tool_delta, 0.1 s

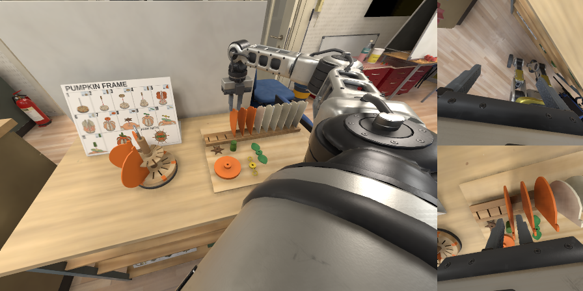R 70 331 565, 0 100 0, 97 0 22, 24. L -345 201 -105, 0 100 0, 67 0 74, 110. Base. Head -48 45. Camera 503, 0 71 71, 100 0 0

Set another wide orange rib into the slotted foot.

R500499521500500500500 L500500500 B500500500
